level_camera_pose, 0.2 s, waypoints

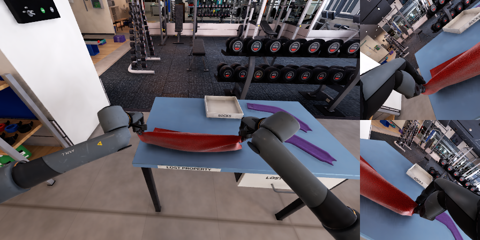R 273 458 421, 0 99 13, 6 -13 99, 0, tips 16 34 123, 24 49 125, 6 48 125, -13 48 120. L -178 459 453, 1 99 13, -5 13 -99, 0, tips 15 -36 124, 24 -51 125, 6 -51 125, -13 -47 121. Base. Camera 1403, 0 66 75, 100 0 0
R568614355500599513506487599000t500500500i500500500m500500500r500500500 L455615363501599513495513401000t500500500i500500500m500500500r500500500 B500500500

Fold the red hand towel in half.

R568629346500600506506494600000t506535483i498478489m500489494r500501500 L455629354501600505495505400000t506463481i498523489m500511494r499500500
